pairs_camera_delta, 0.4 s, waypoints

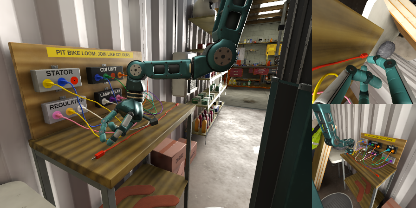R -142 112 475, -47 78 -42, -40 -61 -68, 27, tips 0 30 107, 16 9 153, -16 9 153. Base. Camera 267, -2 -96 -27

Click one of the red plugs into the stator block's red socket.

position x=-9 y=+15 z=-6 rotation rx=+0.0 ry=+0.6 rz=+0.1 grip=+1 thumb thumb_x=+0 thumb_y=+0 thumb_z=+0 index index_x=+0 index_y=+0 index_z=+0 middle middle_x=+0 middle_y=+0 middle_z=+0 | base forward=+0 left=+0 turn_left=+0.0
